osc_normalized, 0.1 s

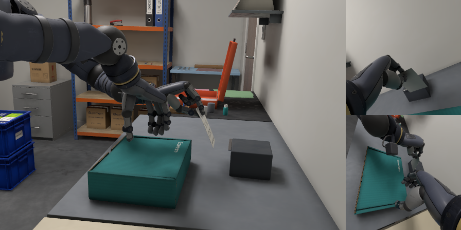R 551 -102 162, 0 0 -100, 54 84 0, 55, tips 15 12 124, 21 82 126, 4 82 125, -13 83 122, -27 84 110. L 673 72 171, 75 -6 -66, -66 -11 -74, 0, tips 16 -45 121, 17 -53 124, 6 -45 63, -10 -42 56, -22 -42 51. Base. Camera 708 -820 386, -12 96 -24, 99 13 3

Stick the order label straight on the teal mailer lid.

[0.000, 0.000, 0.000, 0.000, 0.000, 0.000, -0.15, 0.000, 0.000, 0.000, 0.000, 0.000, 0.000, 0.000, 0.000, 0.000, 0.000, 0.000, 0.000, 0.000, 0.000, 0.000, -0.116, -0.056, 0.003, -0.002, -0.012, 0.005, 1.00, 0.000, 0.000, 0.000, 0.000, 0.000, 0.000, 0.000, 0.000, 0.000, 0.000, 0.000, 0.000, 0.000, 0.000, 0.000, 0.000, 0.000, 0.000]
